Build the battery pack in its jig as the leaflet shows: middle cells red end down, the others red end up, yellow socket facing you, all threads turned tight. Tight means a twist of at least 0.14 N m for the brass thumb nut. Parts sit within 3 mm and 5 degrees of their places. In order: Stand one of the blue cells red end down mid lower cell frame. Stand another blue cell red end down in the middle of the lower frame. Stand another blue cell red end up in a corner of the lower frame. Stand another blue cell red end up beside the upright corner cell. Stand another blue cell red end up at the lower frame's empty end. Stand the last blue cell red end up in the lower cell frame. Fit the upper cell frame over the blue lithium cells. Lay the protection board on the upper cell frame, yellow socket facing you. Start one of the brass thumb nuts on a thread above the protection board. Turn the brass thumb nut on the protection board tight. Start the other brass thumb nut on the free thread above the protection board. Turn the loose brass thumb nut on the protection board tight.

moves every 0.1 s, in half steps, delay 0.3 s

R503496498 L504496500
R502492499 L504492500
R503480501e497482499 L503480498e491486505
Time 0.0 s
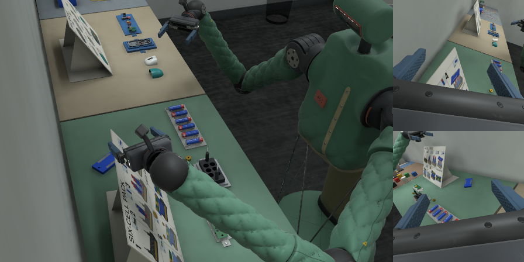C540 R480709643460513409409500541110e566806717 L460692475450525583585499552110e593744411

R503464501e500466500 L502464499e493470507
R504450500e497452502 L504450500e491456505
R504448500e491452505 L504448500e491456505
R503450498e492454502 L503452498e491460505
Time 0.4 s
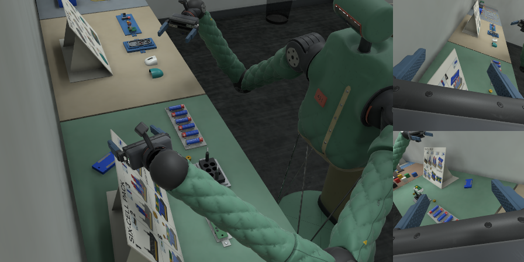C540 R479706643460513409409500541110e566804718 L460689475450525583585499552110e593743411

R502456499e497458499 L502458499e493464507
R502456499e497458499 L502458499e493462507
R503454501e498456501 L504454500e491460505
R504460500e500460500 L504460500e494464506
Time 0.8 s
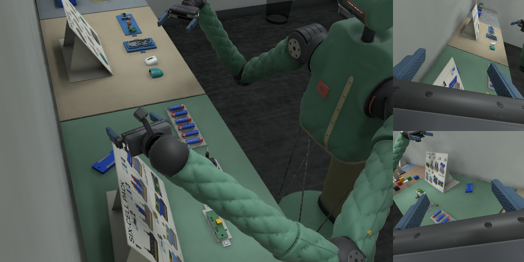C540 R480695643460513409409500541110e565794718 L460679475450526583585499552110e593732410

R504470500e506468494 L504470500e496470505
Le496484505
hold
hold
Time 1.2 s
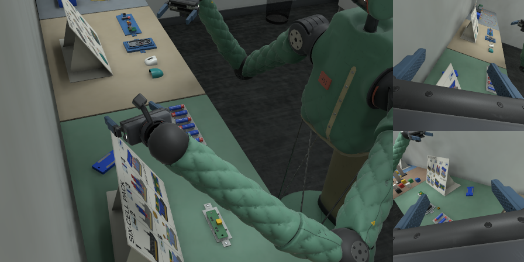C540 R480687643460513409409500541110e565785718 L460670475450525583585499552110e593724411

hold
hold
B499500500
B493497500
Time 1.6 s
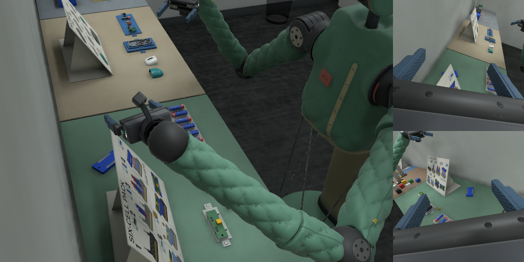C540 R480686643460513409409500541110e566784717 L460670475450526583585499552110e593722410

B481492500
B468487501
B458483501
R507494503 L507492503 B450480501
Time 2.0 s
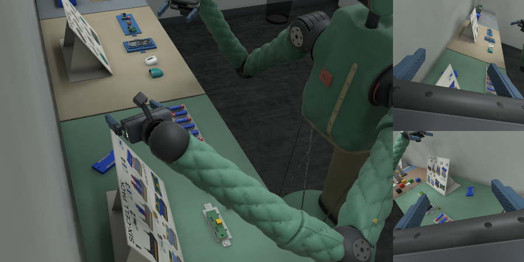C540 R480686643460513409409500541110e567784718 L460670476450525583585499552110e594721411

B447478501
B447478501
B451480501
B460484501
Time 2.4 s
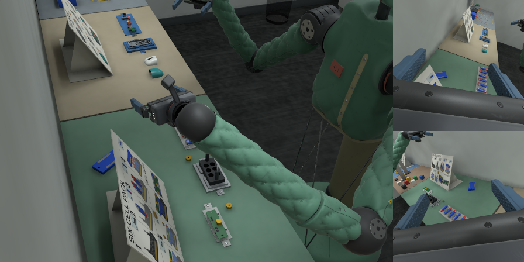C540 R496686661460513409409500540110e580784732 L476668493450526582585500552110e607721425

B472489500
B485494500
hold
hold
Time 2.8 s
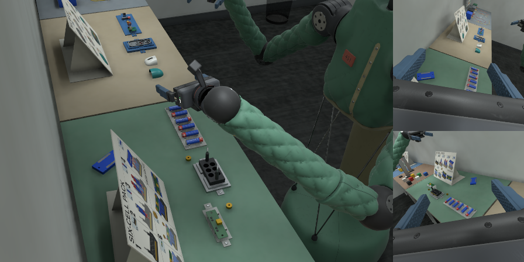C540 R509686676460513409408500540110e593783749 L490669508449526582585500553110e622722443

hold
hold
hold
hold
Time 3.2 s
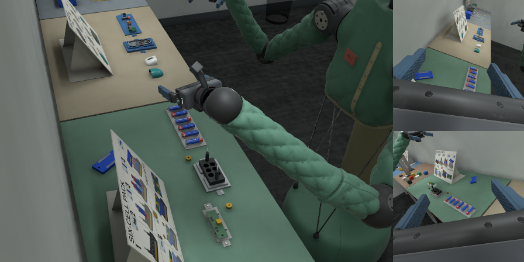C540 R509686676460513409408500540110e596783753 L490670509449525582585499553110e625722446

hold
hold
hold
R503496498501500502460
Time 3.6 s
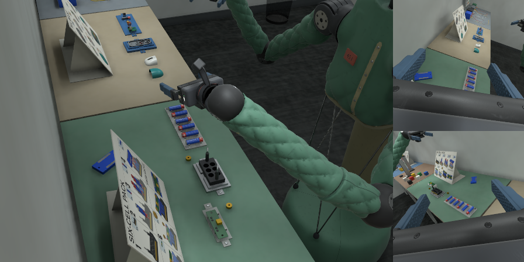C540 R510686677460513409408500540110e596784752 L491669510449526582585499553110e625721446

R504496491508500509460
R504496479518498517460
R503498463529498529460
R502502450539496537460
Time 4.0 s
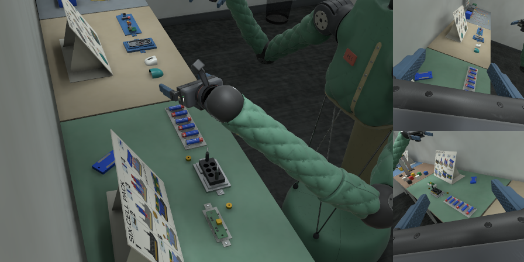C540 R510686677460513409408499540107e596783752 L491669510449525582585499553110e625721446

R501508432548492544460
R501514413554488549460
R501522401557484552476
R501528398558482549500
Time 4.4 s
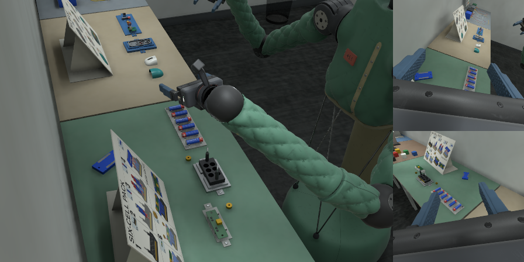C540 R509687667458527413411468533058e591777757 L491669509449526582585499553110e625721446

R501530406551482541500
R502528419544484534500e449364543
R503528428539484530500
R502524442532486525500
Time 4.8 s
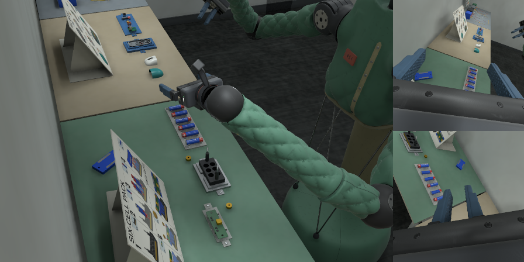C540 R508693646455546424428430501023e581756766 L491669509449525582585499553110e625721446

R503520456525488518500
R503516463520490514500
R502514473516492511500e479394508
R503510482512494509500e477454493
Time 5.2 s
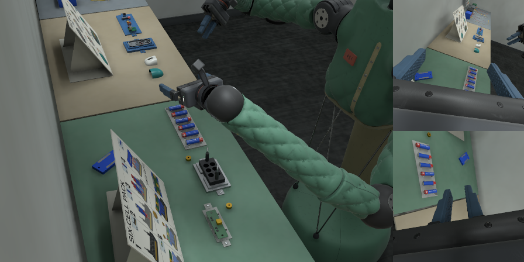C540 R508700631452556433445421472023e571728774 L491669510449525582585499553110e625721446

R502508485510494505500e470500478
R501508486510494505500e465530470
R502508485509494506500e465546465
R504508484509494506500e464556464
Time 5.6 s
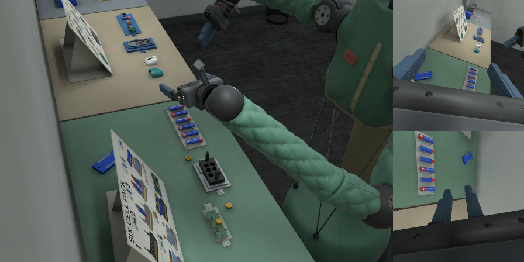C540 R508703625451561437454421460023e567707776 L491669509449525582585499553110e625721446

R502508480511494507500e459558455
R503520466521490511500e438578430
R502534450528484516500
R502546433536478520500
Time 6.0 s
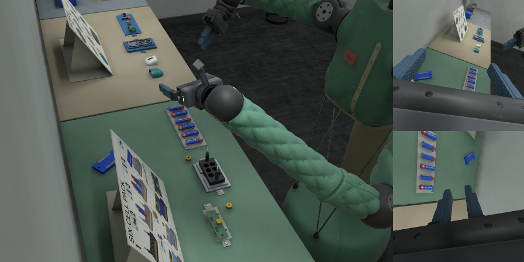C540 R507705622451563439458422453023e561712772 L491669510449526582585499553110e625721446

R500560416548472525500
R500576404556466527500
R500582404555464525500
R502588412556464522500
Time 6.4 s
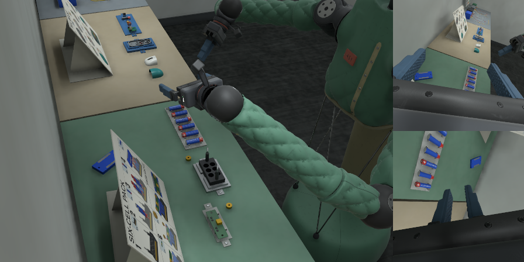C540 R507715610450570449477433430023e547727755 L491669510449526582585499553110e625721446

R503598421558462518500
R502604433554462516500
R500606451544468511500
R502598468530478507500
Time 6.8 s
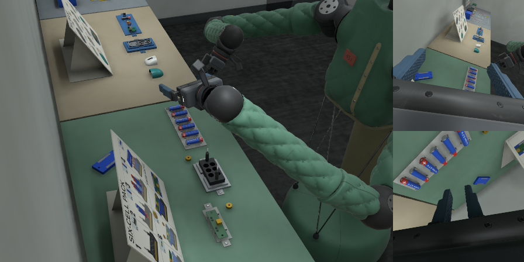C540 R506734589449580468510468406023e530737726 L491669509449525582585499553110e625721446

R503580486516488504500
R504562495507494500500e511530491
R502538499
R502522499500500500500
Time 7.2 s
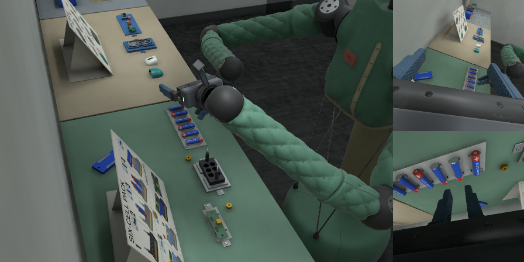C540 R505757579448584482531498405023e525742712 L491669509449525582585499553110e625721446

hold
hold
hold
hold
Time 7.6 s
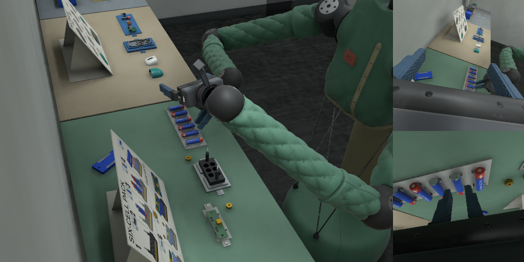C540 R505765579449584482533500405023e526746711 L491669509449525582585499553110e625721445

hold
R503494501
R505494501
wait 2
R500498500
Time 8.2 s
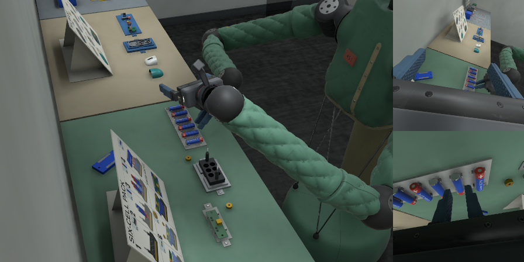C540 R506765579449584482532500405023e526746711 L491669509449525582585499553110e625721445

R500510500
R501522502500498500500
R499528503
R499528503
R503522501
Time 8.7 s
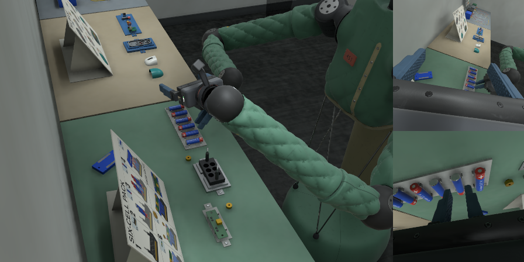C540 R506765579448584482532500405023e527746712 L491669509449525582585499553110e625721446

R503514501
R502506499
hold
hold
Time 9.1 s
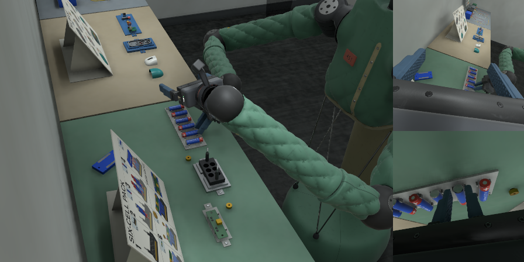C540 R505772580449584482533500406023e528748713 L491669509449525582585499553110e625721446

hold
R503496501500500500477
hold
hold
hold
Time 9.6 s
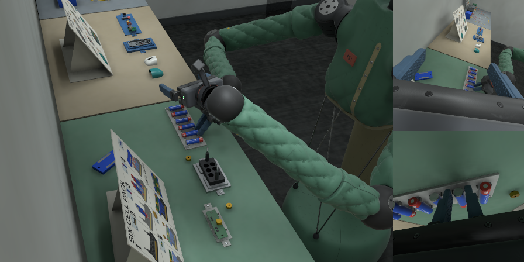C540 R505774579449584482533500406023e528748713 L491669509449525582585499553110e625721446

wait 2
R503480501
R502460499
R502432496501500497500
R505410492504500491500
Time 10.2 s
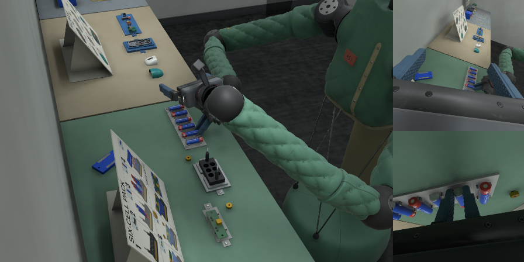C540 R505774579449584482533500406017e528748713 L491669509449525582585499553110e625721446

R509390480508500479500e463468436
R511382465514500466500e455468403
R517386443517500452500
R523400423521500443500
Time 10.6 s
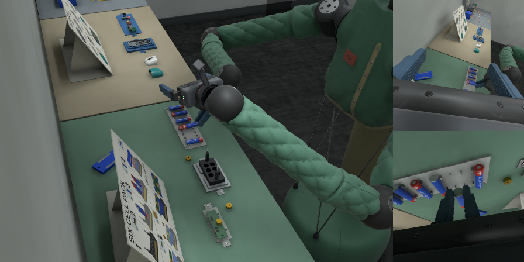C540 R506760579452586483533500406017e524743710 L491669509449525582585499553110e625721445

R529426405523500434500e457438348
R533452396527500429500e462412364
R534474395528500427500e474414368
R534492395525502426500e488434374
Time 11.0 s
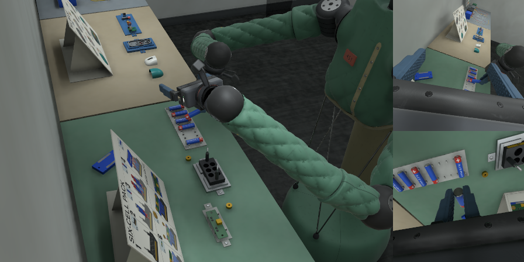C540 R508739570478597491533499406017e515735685 L491669509449525582585499553110e625721445

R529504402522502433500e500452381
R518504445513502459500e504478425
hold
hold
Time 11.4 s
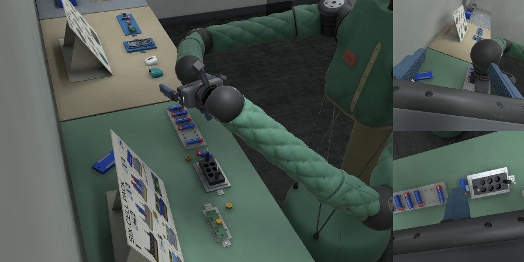C540 R515731544538591514533501406000e508717657 L491669509449525582585499553110e625721445

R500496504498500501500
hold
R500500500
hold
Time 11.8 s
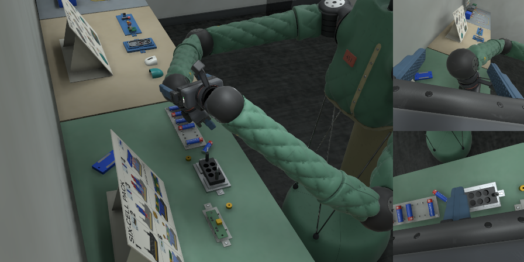C540 R517732537554582519533500405000e508713649 L491669509449525582585499553110e625721445

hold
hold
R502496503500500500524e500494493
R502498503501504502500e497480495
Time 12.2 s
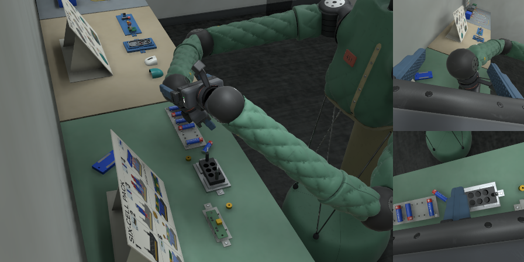C540 R517732536554582519533500406000e508714648 L491670509449525582585499553110e625721445

R500498507511516507500e494456501
R499498510522530513500e492430510
R498498513528544518500e491402512
R497502518532552522500e495392510 Le491506508
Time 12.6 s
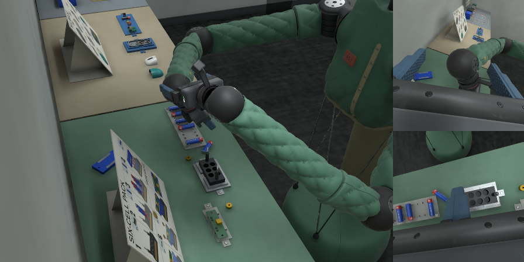C540 R517732536554582519532500405000e508711649 L491669509449525582585499553110e625721445

R495502522533556524500e499420510
R495508522533558524500e501456506
R493514523533558524500
R493516523532558525500
